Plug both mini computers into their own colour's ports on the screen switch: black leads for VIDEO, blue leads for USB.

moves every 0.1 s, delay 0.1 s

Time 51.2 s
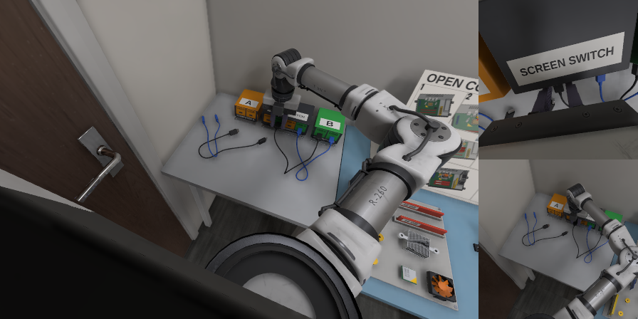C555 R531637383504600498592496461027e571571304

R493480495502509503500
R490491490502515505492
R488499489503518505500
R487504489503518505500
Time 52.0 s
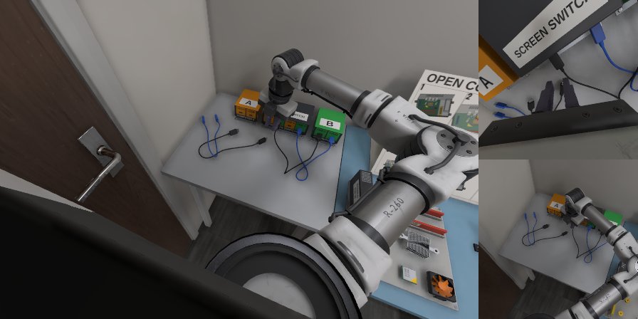C555 R523632376493599509567511426019e578571295

R491504492503514503500
R493503494503510503500
hold
R499501499500502501500
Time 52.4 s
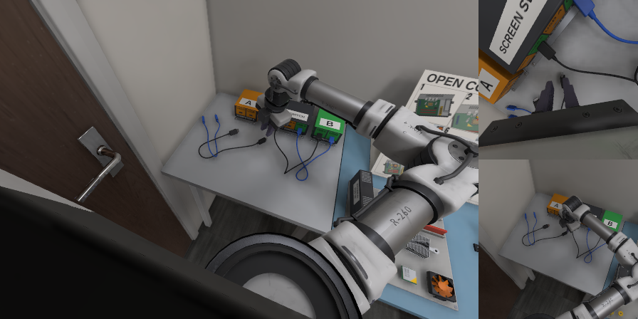C555 R519634373491598515551518416019e580572292

hold
hold
R499503496503500501500
R498506493505501502500
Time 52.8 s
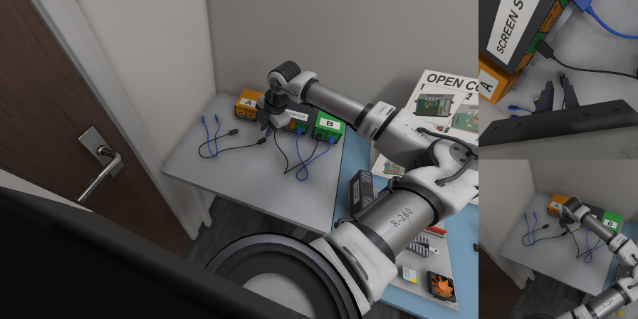C555 R519634373490598515550518416019e581573291

R497509491506501503500
R497510492506501504500
R497510494504501503500
R499508497502500502500
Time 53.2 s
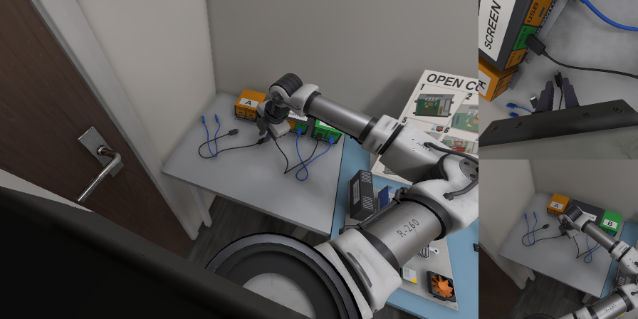C555 R518638370486596524548528417019e584577285

R500508499
R500509500501500501500
R499508502506500503500e505517488
R498507503511500506500e508522479
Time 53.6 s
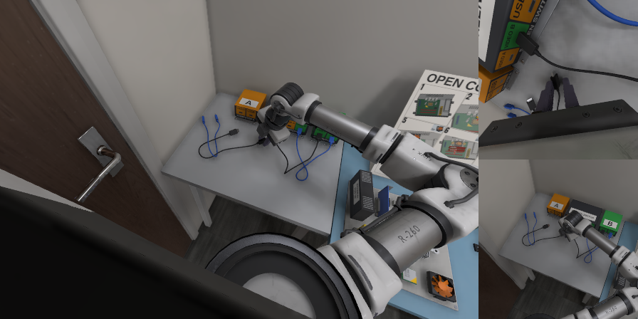C555 R518641369484595527547531418019e585581283

R497507505509500505500
R497506505502500502500
R498507504493500497500
R500507501487500493500
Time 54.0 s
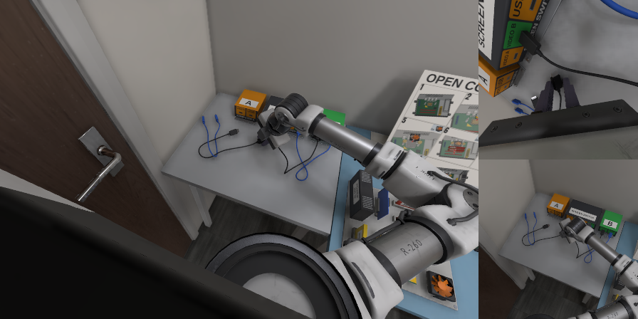C555 R517642371479591536545541421020e585584281

R501507500485500490500
R499504502486500490500
R498504504486501491500
R497503506487501492500
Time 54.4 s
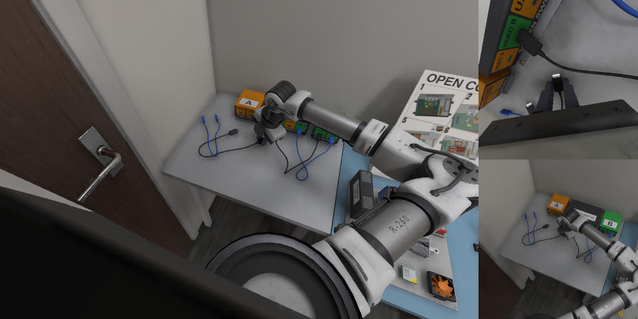C555 R516644372491598515549517415019e578577295

R498502505492500495500
R499501503497500498490
R500501501500500500481
hold
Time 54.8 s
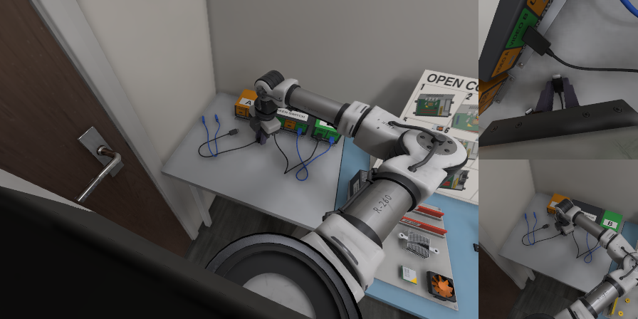C555 R516644373497600504549505413019e575575301

hold
hold
hold
hold
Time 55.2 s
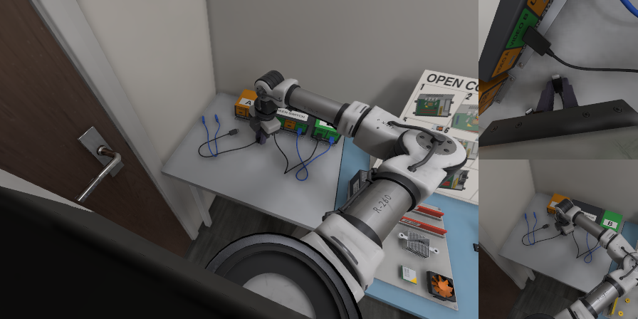C555 R516644373497600505550506413017e575575301

hold
R500490501500497500500
R501479502500494500500
R502468504499490499500
R503462506499486499500
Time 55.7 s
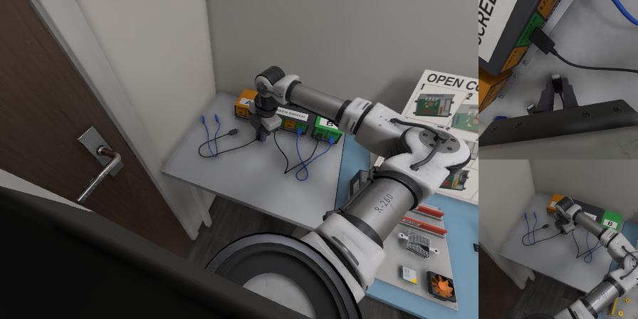C555 R516638373497600504555505416017e574571301

R503467508499484498500
R504476509499483498500
R505485510499483498500
R505492511499483498500
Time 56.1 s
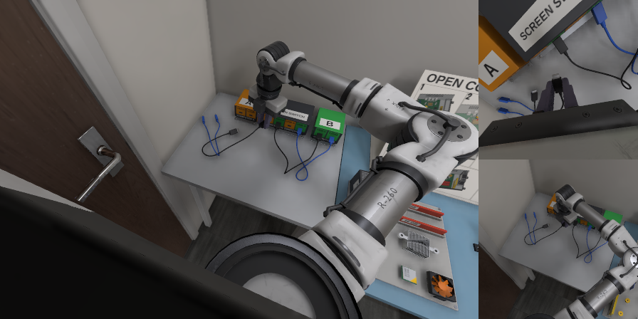C555 R517626377499600503573503432017e572566303

R505499511499482498500
R505504511499483498500
R505515511500485498500
R504526510500488499500
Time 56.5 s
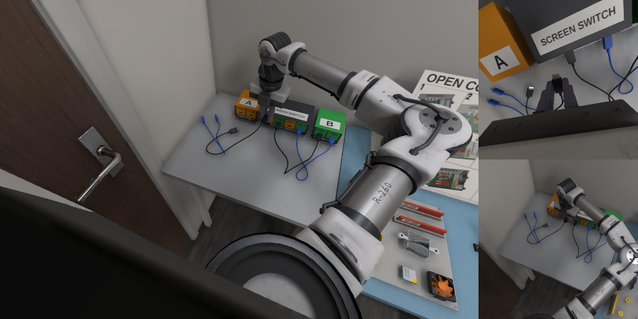C555 R520626382501600501588500453017e570567306

R504528507
R502523503500498500500
R501512501
R500504500
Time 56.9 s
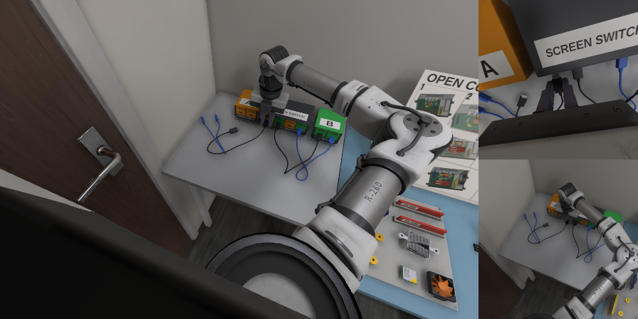C555 R521636384501600501592500460017e569572307

hold
hold
R501500503
R502500505499500501500
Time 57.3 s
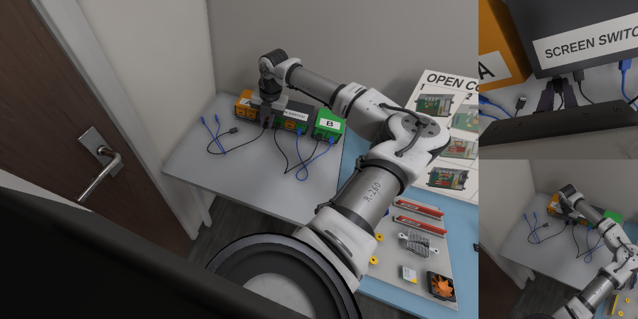C555 R521637385501600501592500460017e569572307

R501501504
R501502502
R501501502
R501500502
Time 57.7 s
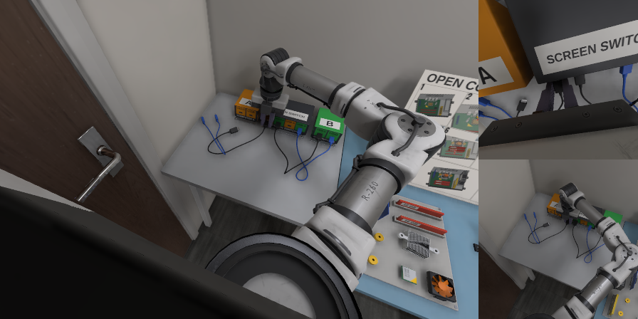C555 R521637386500600500592500460017e568573308

R502500504501500499500
R504500507
R505500509502500499500
R506500510503500499500
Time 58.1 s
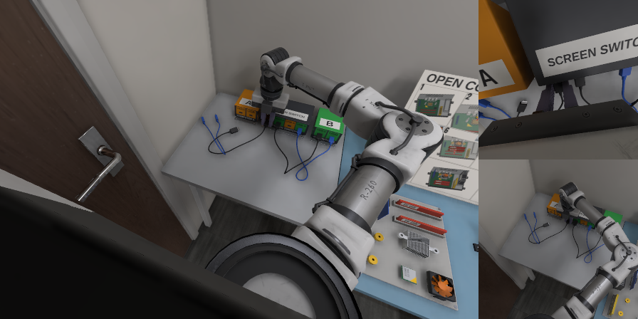C555 R522637387501600500592500461017e568573309

hold
hold
R502500503502500499500
R500500500500500499510
R499500499
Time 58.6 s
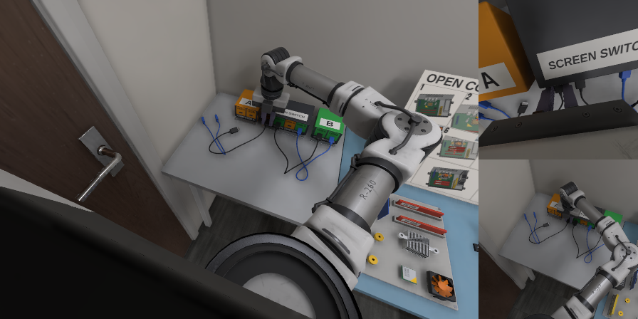C555 R522637388501600501592500461017e568572309

hold
hold
hold
hold
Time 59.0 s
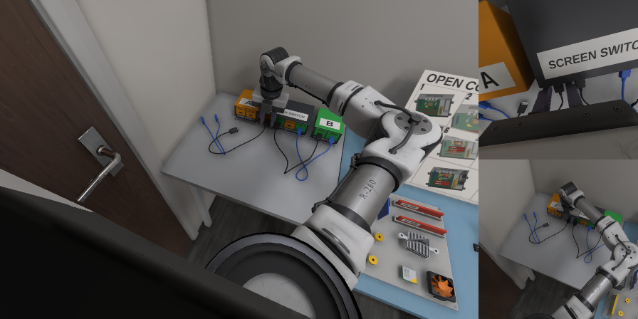C555 R522637387501600501592499461027e568572309

R500489500
R498477500500502500500
R491472499500508500500
R484475498500514501500
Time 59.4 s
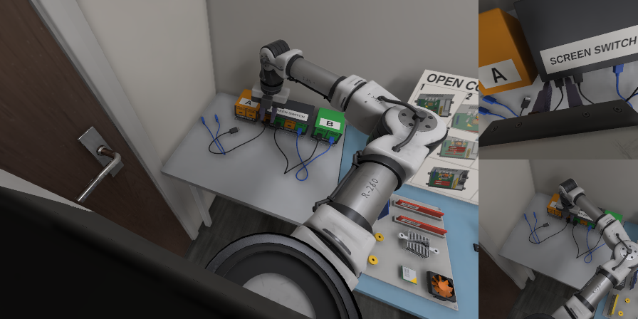C555 R521630387501600501590499456027e567568309

R480483497500517501500
R479492497500519500500
R478498497500519500500
R478501497500519501500
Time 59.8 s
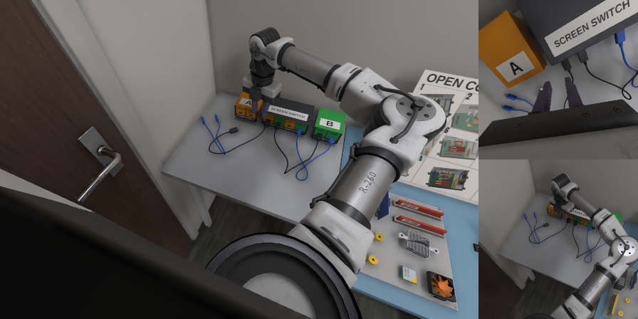C555 R512625386501600500575499434027e564565312

R479502497500519501500
R478505498500519501500e492506508
R476509498500518501500e491508509
R476514497500517500500e490506509
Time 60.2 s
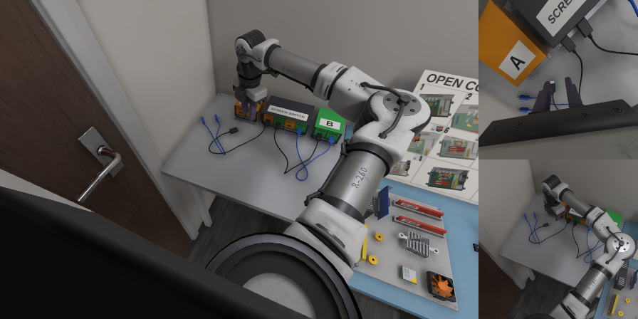C555 R502627385500600500554500416027e560567315

R480518497501512500500
R485519498500508500500
R492512499
hold
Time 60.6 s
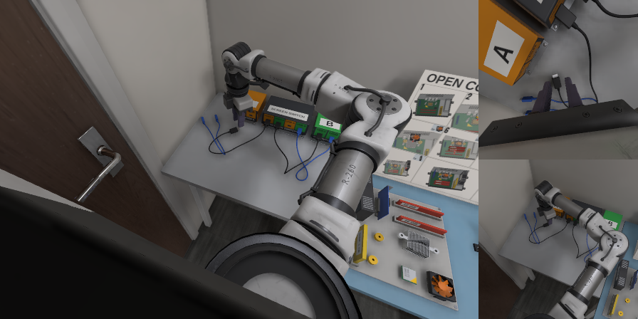C555 R495634384500600499542499409027e557569318

hold
R500500500
R499501500501500500500
R498503500503500502500
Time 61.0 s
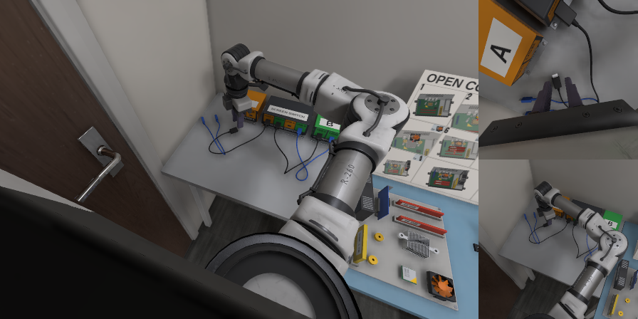C555 R495634384500600500542500409027e557570318

R496505500506500503500
R493508501509500504500
R491510501511500505500
R493512500509500505500
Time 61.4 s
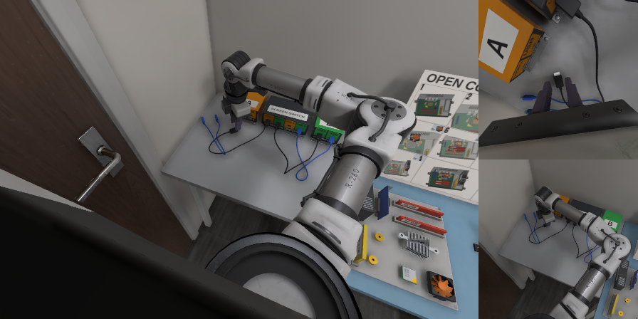C555 R493637384495599512541513410027e561572315

R495514500507499504500
R497513500
R499511500
hold
